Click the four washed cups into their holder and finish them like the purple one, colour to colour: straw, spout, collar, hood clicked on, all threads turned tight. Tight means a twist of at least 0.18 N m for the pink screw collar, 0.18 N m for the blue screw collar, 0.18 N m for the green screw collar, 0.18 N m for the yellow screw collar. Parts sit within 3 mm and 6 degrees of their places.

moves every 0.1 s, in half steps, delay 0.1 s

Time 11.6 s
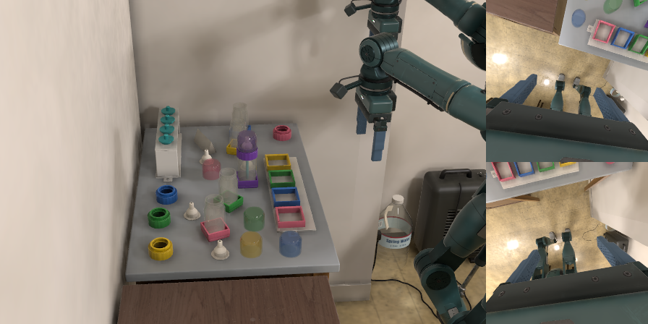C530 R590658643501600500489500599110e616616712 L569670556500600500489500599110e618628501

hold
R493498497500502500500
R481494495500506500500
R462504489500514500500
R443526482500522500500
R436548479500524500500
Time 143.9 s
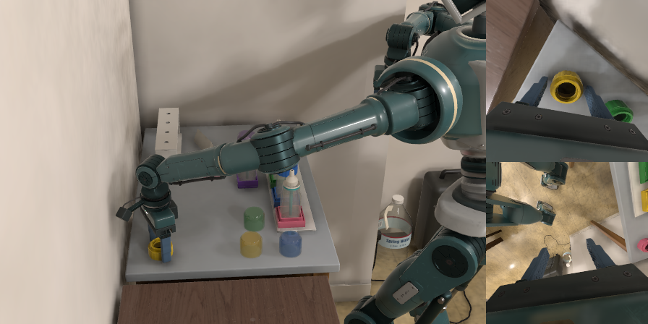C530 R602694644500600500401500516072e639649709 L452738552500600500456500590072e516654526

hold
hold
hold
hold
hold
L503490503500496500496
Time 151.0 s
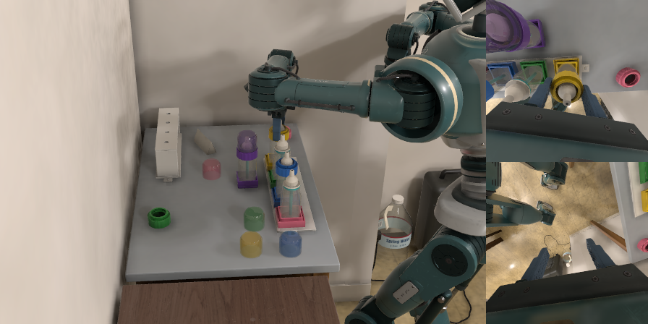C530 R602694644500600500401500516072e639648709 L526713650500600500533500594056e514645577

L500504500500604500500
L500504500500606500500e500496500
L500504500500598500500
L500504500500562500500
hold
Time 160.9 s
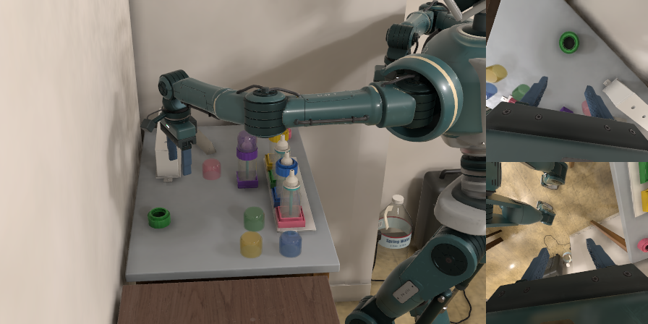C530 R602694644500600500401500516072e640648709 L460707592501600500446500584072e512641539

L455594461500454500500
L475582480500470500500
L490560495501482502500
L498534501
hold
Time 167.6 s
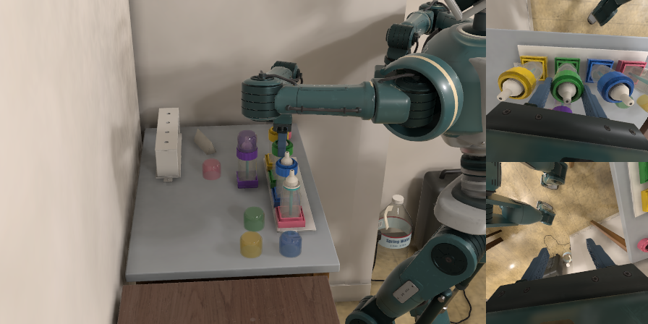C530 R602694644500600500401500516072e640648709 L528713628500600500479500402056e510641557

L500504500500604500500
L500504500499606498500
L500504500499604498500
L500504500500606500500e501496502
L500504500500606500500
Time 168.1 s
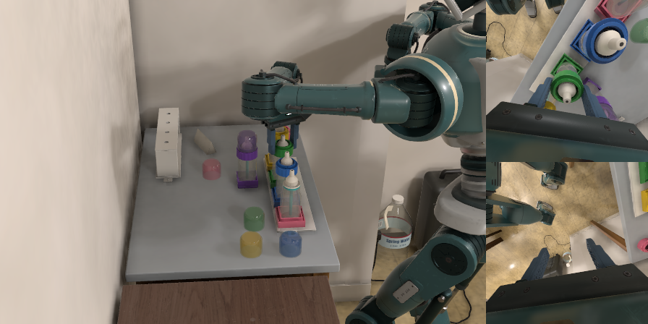C530 R602694644500600500401500516072e640648709 L528713628500600500404500473056e510640557

L500504500500604500500
L500504500499604498500
L500504500499606498500
L500504500500606500500e501496502
L500504500500604500500
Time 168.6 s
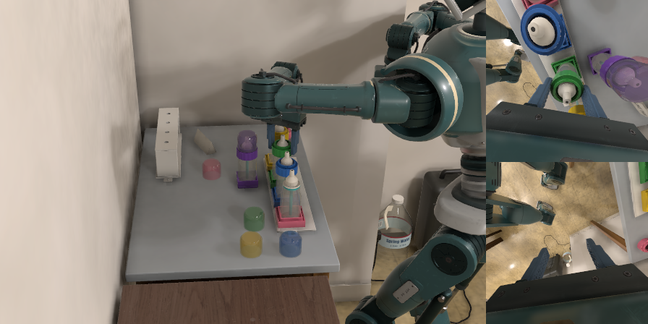C530 R602694644500600500401500516072e640648709 L528713628500600500424500565056e510639557

L500504500499604498500
L500504500499606498500
L500504500500606500500
L500504500500604500500e501496502
L500504500500606500500
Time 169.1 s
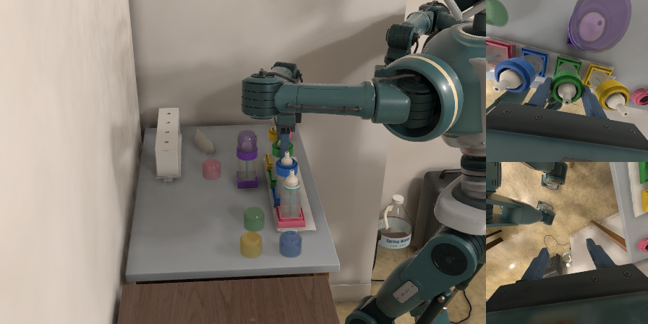C530 R602694644500600500401500516072e640648709 L528713628501600500503500600056e510640557

L500504500500606500500
L500504500500604500500
L500504500500604500500e500496500
L500504500500604500500
L500504500500598500500
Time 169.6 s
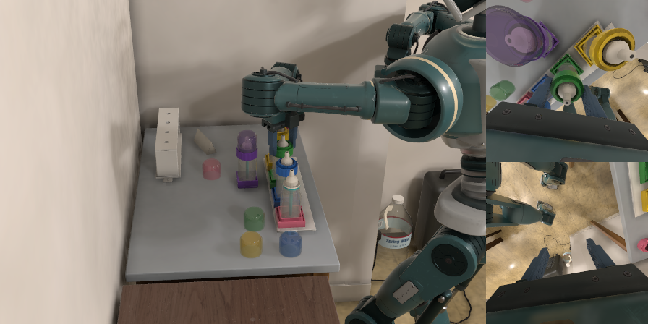C530 R602694644500600500401500516072e639648709 L528713628501600500585499553056e511639557

L500504500500562500500
hold
hold
hold
L500502500500500500512
L500502500500494500500
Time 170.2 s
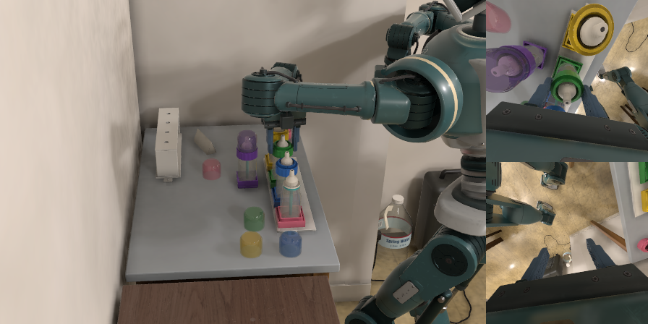C530 R602694644500600500401500516072e639648709 L528714628501600500598499518056e511639557

L500500500500456500500
L500498500500414500500
L500500500500396500500e500496500
L500500500500394500500
L500500500500394500500
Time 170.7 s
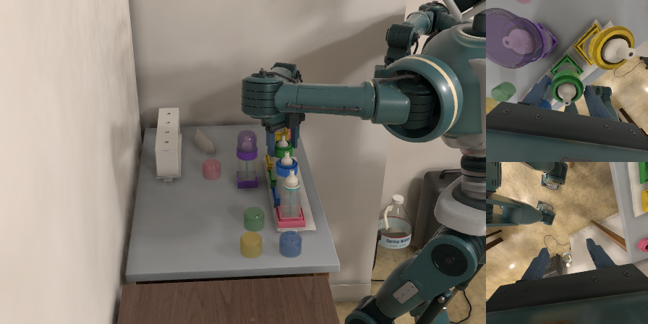C530 R602694644500600500401500516072e639648709 L528714628501600500568500573068e511639557

L499500498500392500500
L500500500500394500500e500498500
L500500500500392500500
L500500500500392500500
L500500500500392500500
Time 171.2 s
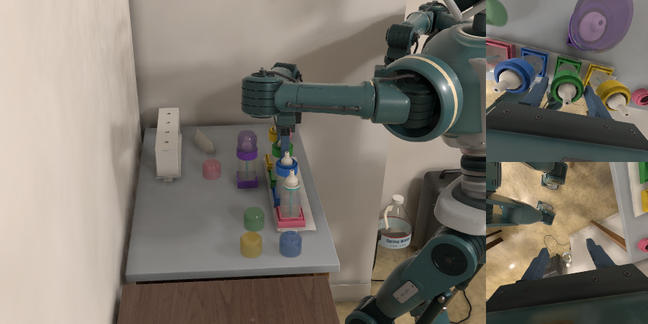C530 R602694644500600500401500516072e639648709 L528714628501600500483500599068e510639557

L500500500500394500500e500498500
L500500500500394500500
L500500500500394500500
L500500500500394500500
L500500500500392500500e501498504
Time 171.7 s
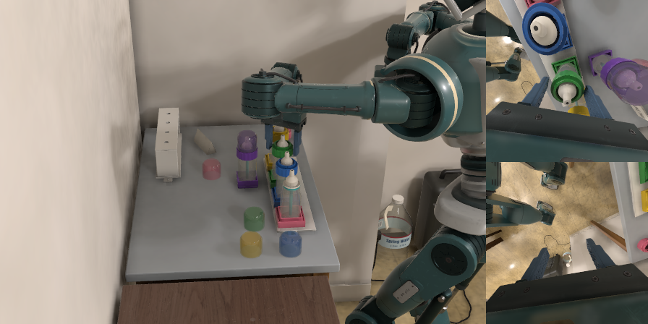C530 R602694644500600500401500516072e640648709 L528714628501600500407501537068e510640557

L500500500500392500500
L500500500500394500500
L500500500500392500500
L500500500500392500500
L500500500500392500500e501498502
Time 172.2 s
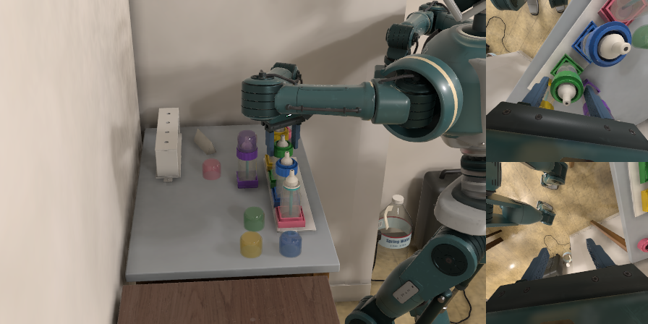C530 R602694644500600500401500516072e640648709 L528714628501600500427501432068e510641556

L500500500500394500500
L500500500500394500500
L500502500500394500500
L500500500500400500500e499500502
L500500500500438500500
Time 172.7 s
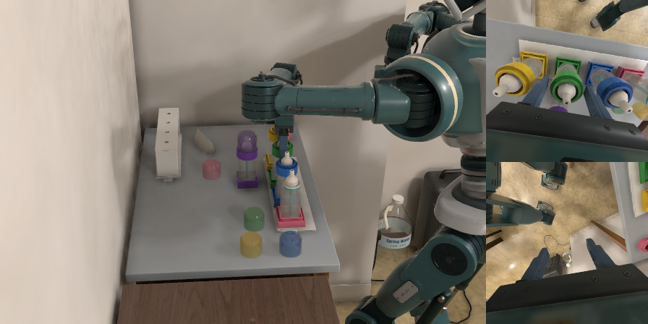C530 R602694644500600500401500516072e640648709 L528714628501600500509500400068e510641556

L500500500500478500500
hold
hold
hold
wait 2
L501500502500500500485
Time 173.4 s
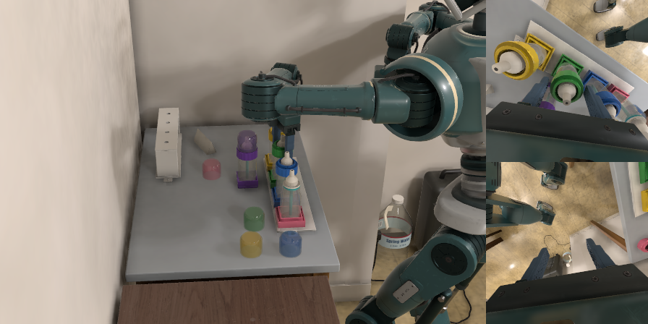C530 R602694644500600500401500516072e640648709 L528714628501600500536500407068e510641556

hold
L500500500
hold
L498500501500524500500
L498500501500566500500
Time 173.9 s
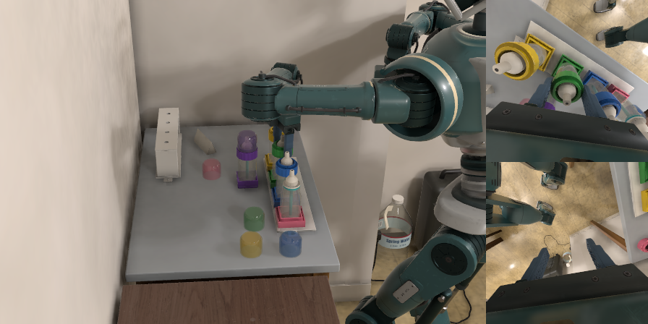C530 R602694644500600500401500516072e640648709 L528714628501600500534500406056e510641556

L498502501500594500496
L498502501500602500500e499496502
L498502501500602500500
L498502501500604500500
L498502501500602500500
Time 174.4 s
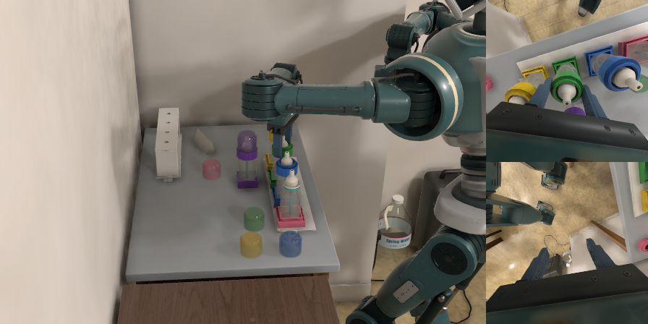C530 R602694644500600500401500516072e640648709 L528714628501600500448500415056e510641557

Re500502500 L499502502500602500500e501494504
L499502502500602500500
L501502502500602500500
L501502502500604500500
L501502502500604500500
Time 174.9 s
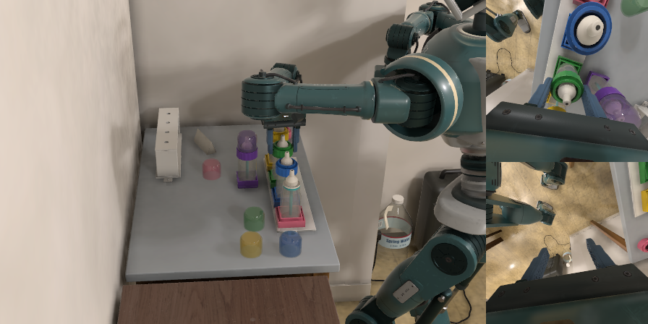C530 R602694644500600500401500516072e640648709 L528714628501600500400501506056e510640557

L501504502500602500500e501496502
L501504502500602500500
L501504502500604500500
L501504502500604500500
L502504501500602500500e500496500
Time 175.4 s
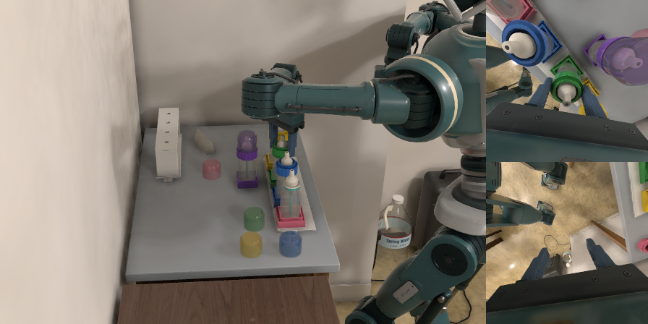C530 R602694644500600500401500516072e639649709 L528714628501600499449501586056e510640557

L502504501500604500500
L502504501500604500500
L502504499500604500500
L502504499499604498500e499496498
L502504499499604498500
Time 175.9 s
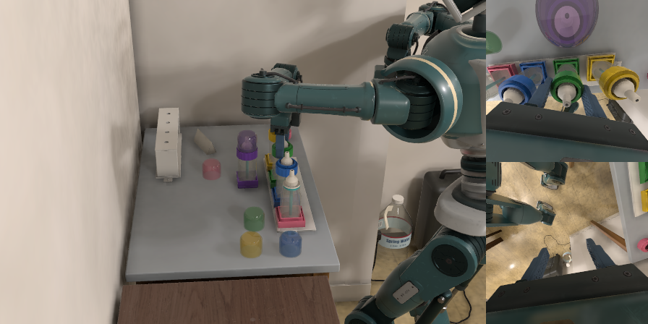C530 R602694644500600500401500516072e639649709 L528714628500600500535500594056e510640557

L502504499500604500500
L502504499500602500500
L502502499499580498500
L500502500500542500500
L501502502500516500500
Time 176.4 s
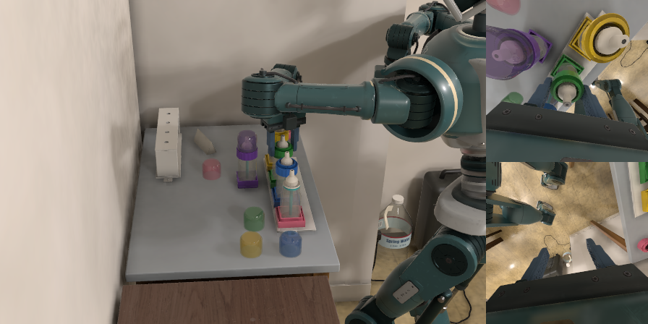C530 R602694644500600500401500516072e639649709 L528715628501600500592499539057e510640557

hold
hold
L502500499500504500516
hold
L500498500
L500494500
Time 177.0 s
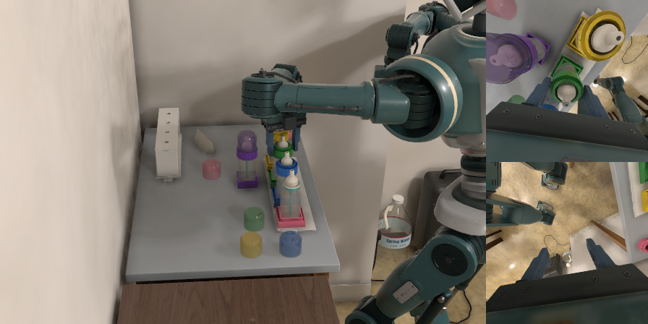C530 R602694644500600500401500516072e640649709 L528715628501600500594499535071e510640557

L500480500
L500466500500498500500e500476494
L500460500500490500500
L500458500500478500500
L498446501500454500500
